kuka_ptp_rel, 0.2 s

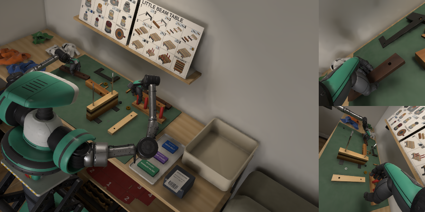R joints 100 47 -58 91 101 -86 -17, 539 -145 1091, 0 0 -100, 45 89 0, 52, tips 15 13 124, 21 80 125, 4 80 125, -13 81 122, -27 83 110. L joints 65 56 -41 66 58 -60 11, 657 480 847, 0 0 -100, -99 -17 0, 32, tips 16 -25 124, 20 -71 125, 3 -71 125, -12 -70 121, -28 -69 109. Torso joints 192. Base. Camera -521 -910 2232, 64 37 -67, 60 -79 14

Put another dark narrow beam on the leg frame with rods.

R: GRIP(52.7)
L: PTP_REL {A1 1.10, A2 0.28, A3 0.34, A4 0.57, A5 0.07, A6 -1.62, A7 -0.02}
L: GRIP(16.8)
L: SET_thumb({thumb_x -0.8, thumb_y 6.3, thumb_z 3.3})
L: SET_index({index_x -0.1, index_y -3.8, index_z 2.0})
L: SET_middle({middle_x 0.4, middle_y -2.3, middle_z 1.3})
L: SET_ring({ring_x -0.6, ring_y -1.4, ring_z 0.4})
